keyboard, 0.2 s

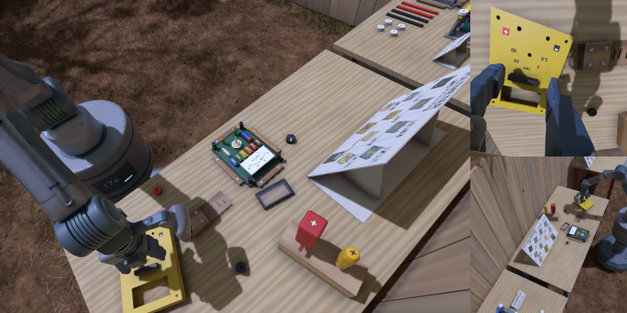R -270 620 131, 6 100 1, 94 -6 32, 72. Base. Camera 697, -11 84 54, 99 13 0

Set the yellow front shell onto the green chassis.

B 7 -25 0.0
